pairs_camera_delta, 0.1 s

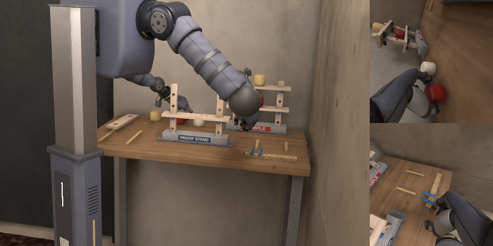R 216 8 1738, -33 58 75, 85 52 -2, 10, tips 15 29 124, 15 65 125, 7 43 74, -10 40 66, -22 39 59. L -22 -28 2212, 2 68 73, -99 -7 9, 47, tips 15 -14 124, 24 -77 125, 6 -76 125, -10 -40 62, -21 -40 56. Base. Camera 585, 3 -97 -26

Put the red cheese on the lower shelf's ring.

R: position x=+0 y=+0 z=+0 grip=+1 thumb thumb_x=-1 thumb_y=+0 thumb_z=+0 index index_x=+0 index_y=-1 index_z=+0 middle middle_x=+0 middle_y=+0 middle_z=-1 ring ring_x=+0 ring_y=+0 ring_z=+0 little little_x=+0 little_y=+0 little_z=+0 | L: position x=+2 y=-24 z=-15 rotation rx=+0.1 ry=+0.0 rz=-0.1 grip=-15 thumb thumb_x=+1 thumb_y=-9 thumb_z=-1 index index_x=-1 index_y=+4 index_z=-1 middle middle_x=+0 middle_y=+5 middle_z=-1 ring ring_x=+0 ring_y=+0 ring_z=-3 little little_x=+0 little_y=+0 little_z=-1 | base forward=+0 left=+0 turn_left=+0.0
